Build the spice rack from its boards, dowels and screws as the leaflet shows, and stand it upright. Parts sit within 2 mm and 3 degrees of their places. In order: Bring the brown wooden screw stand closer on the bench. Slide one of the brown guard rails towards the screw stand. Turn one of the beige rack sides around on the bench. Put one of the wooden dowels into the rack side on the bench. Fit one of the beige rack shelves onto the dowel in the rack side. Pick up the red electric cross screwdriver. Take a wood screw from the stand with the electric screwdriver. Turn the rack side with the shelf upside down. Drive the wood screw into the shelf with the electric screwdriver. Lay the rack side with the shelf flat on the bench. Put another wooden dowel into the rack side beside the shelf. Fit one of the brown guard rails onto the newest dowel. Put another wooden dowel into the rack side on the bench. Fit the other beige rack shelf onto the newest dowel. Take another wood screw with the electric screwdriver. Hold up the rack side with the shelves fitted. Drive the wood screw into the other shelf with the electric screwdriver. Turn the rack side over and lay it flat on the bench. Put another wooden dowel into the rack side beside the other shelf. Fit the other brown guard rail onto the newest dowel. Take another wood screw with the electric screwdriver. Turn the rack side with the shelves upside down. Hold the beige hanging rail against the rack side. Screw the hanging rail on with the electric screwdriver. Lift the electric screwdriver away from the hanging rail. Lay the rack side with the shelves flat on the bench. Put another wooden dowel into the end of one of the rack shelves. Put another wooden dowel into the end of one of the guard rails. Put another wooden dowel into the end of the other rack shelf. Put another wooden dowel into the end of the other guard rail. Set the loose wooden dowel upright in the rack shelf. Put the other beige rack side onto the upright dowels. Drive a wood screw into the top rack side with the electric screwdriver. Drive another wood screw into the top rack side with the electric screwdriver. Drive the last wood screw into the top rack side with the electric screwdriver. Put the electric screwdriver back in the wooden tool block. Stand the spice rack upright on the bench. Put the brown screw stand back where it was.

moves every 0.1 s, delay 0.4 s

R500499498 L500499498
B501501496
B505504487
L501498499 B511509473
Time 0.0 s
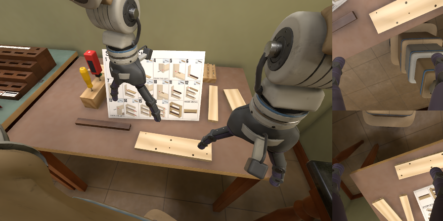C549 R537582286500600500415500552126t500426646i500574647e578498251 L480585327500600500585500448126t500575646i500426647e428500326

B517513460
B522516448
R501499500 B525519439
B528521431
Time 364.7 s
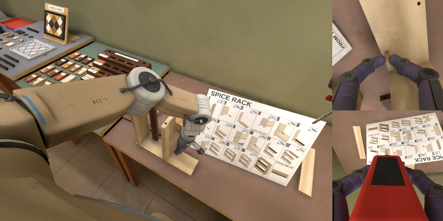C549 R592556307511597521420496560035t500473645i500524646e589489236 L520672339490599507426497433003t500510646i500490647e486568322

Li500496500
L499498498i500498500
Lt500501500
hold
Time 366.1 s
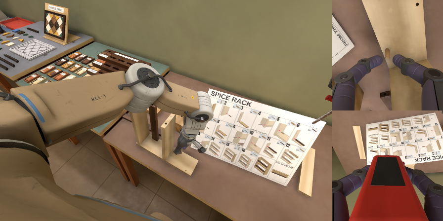C549 R592556307511597521420496560035t500473645i500524646e589488236 L520668339490599507427497432014t500516646i500485647e486565323

hold
Lt500496500i500505500
hold
Lt500496500i500505500
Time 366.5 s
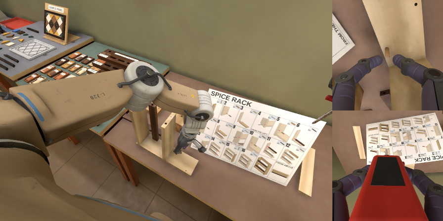C549 R592556307511597521420496560035t500473645i500524646e589489236 L520668339490599506427497432014t500516646i500485647e485565323

Lt500496500i500505500
Lt500496500i500505500
Lt500496500i500505500
Lt500496501i500505500
Lt500499499i500504498
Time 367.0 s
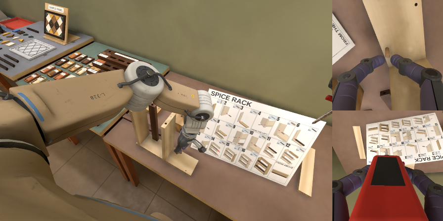C549 R592556307511597521420496560035t500473645i500524646e589488236 L520668339490599506427497432006t500512646i500489647e486565323

Lt500487493i500521489
Lt500477487i500534478
L498499499t500483492i500524487
L498501499t500491496i500514493
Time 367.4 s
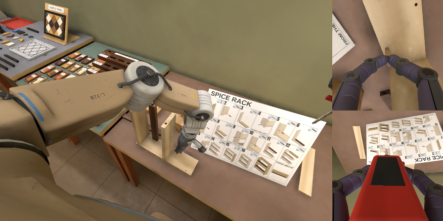C549 R592556307511597521420496560035t500473645i500524646e589488236 L520668339490599506427497432000t500508646i500494647e486565323

L498504499t500499499i500504498
L499505498t500499499i500504498
L499504498t500499499i500503499
L498506498i500503499
L497507498t500495498i500506498
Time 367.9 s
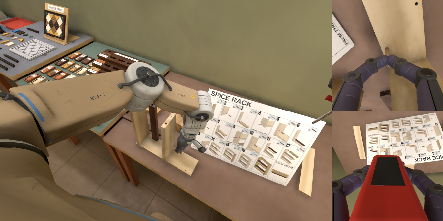C549 R592556307511597521420496560035t500473645i500524646e589488236 L520669339490599506427497432000t500507646i500495646e486566323

L497507498
L497507498i500507498
hold
hold
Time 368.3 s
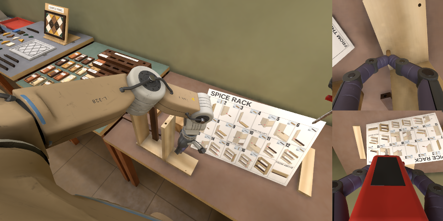C549 R592556307511597521420496560035t500473645i500524646e589489236 L520671340490599507427497432000t500507645i500496645e487568322

Lt500496499
Lt500497499
Lt500495499i500508497
hold
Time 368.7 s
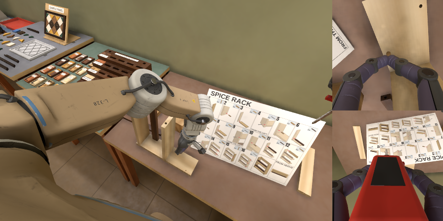C549 R592556307511597521420496560035t500473645i500524646e589489236 L521671340490599507427497432000t500506644i500496646e487568321

L495500499t500498500i500506497
L494488498t500509502i500495500
L489479490499500500500t500523503i500479501
L483480472498501498500t500528501i500472500
L477488456498502497500i500475500e471491521
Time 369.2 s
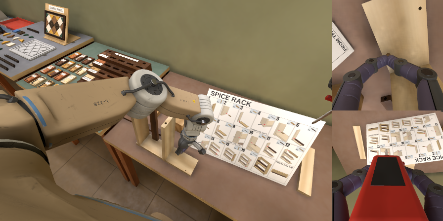C549 R592556307511597521420496560035t500473645i500524646e589489236 L521671339490599506427497432000t500505644i500495646e487568321

L473497447497502496500t500511499e473500515
L470503444497502496500e474509510
L467505445496501496500e477514506
L461503456496500497500e472511507
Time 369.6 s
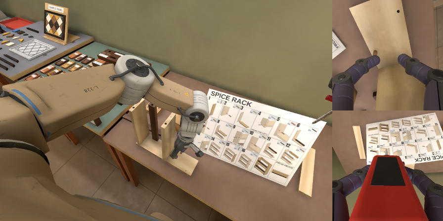C549 R592556307511597521420496560035t500473645i500524646e589488235 L515665328492600505426498433042t500531646i500472647e477563330

L451498482497498498500e459503512
L444493506499495499500e445493516
L444490522499493499500e439486513
L444489530499493500500
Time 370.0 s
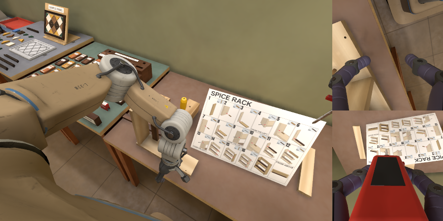C549 R592556307511597521420496560035t500473645i500524646e589489236 L501667307499600501424500435052t500534646i500466646e466567334

L446489531500493501500
L445488532500492501500
L447489530500493500500
L447489532500493500500
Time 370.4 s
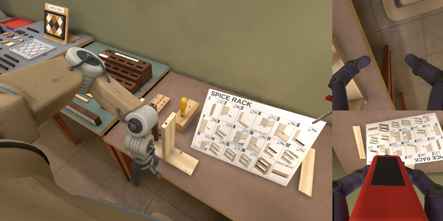C549 R592556307511597521420496560035t500473645i500524646e590489236 L478663315500600500430500428052t500534646i500466646e440562339

L448489532500493500500e451481480
L454492537498492498500
L470499546495492493500
L488506552493494488500
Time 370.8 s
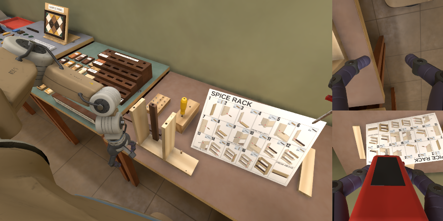C549 R592556307511597521420496560035t500473645i500524646e590489236 L455659329501600499438500421052t500534646i500466646e412555334

L504511554491495485500
L513512549491496485500
L513509536494497488500
L509505522497498492500
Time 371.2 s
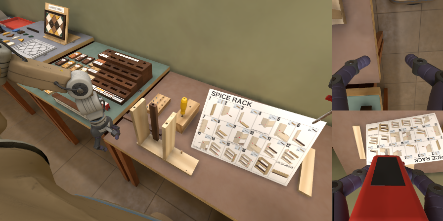C549 R592556307512597521420496560035t500473645i500524646e590489236 L442659348511599493447499415052t500534646i500466646e402551329

L504501509499499496500
hold
hold
hold
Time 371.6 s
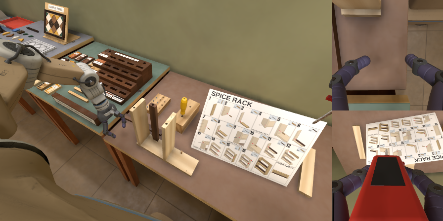C549 R592556307512597521420496560035t500473645i500524646e590489235 L447663364529594483451499413052t500534646i500466646e414558334

hold
hold
L501498498
L502498498
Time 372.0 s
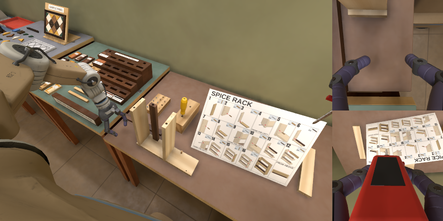C549 R592556307512597521420496560035t500473645i500524646e590489235 L447664365530594483451500413052t500534646i500466646e415559335

hold
hold
hold
B501501500
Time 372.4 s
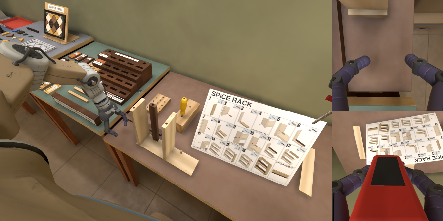C549 R592556307512597521420496560035t500473645i500524646e590489235 L448664365530594483451500413052t500534646i500466646e415559335

B507503500
B516507500
B525511501
B531514501
B535515501
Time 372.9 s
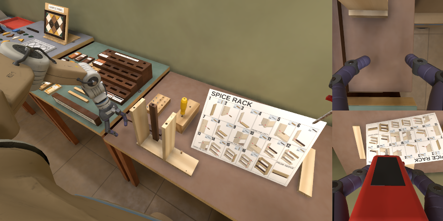C549 R592556307512597522420496560035t500473645i500524646e590489236 L448663365530594483451500413052t500534646i500466646e416559336

B535515501
B534515501
B529513500
B521509500
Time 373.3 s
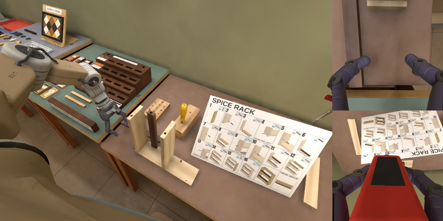C549 R592557307511597521420496560035t500473645i500524646e590489236 L448664365530594483451499413052t500534646i500466646e416559335

B513506500
hold
hold
hold
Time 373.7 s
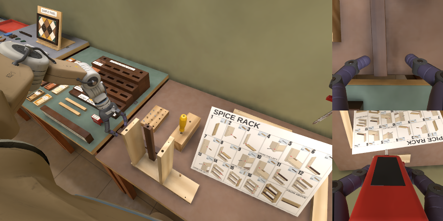C549 R592556306512597521420496560035t500473645i500524646e590488234 L448664364530594483451499413052t500534646i500466646e415559333

hold
hold
hold
hold
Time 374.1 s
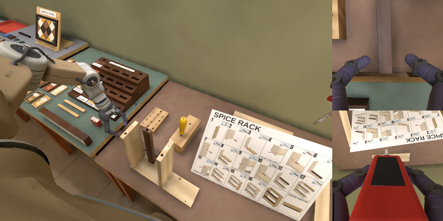C549 R592556306512597522420496560035t500473645i500524646e590488235 L448663365530594483451500413052t500534646i500466646e415559335

hold
hold
hold
L502510500
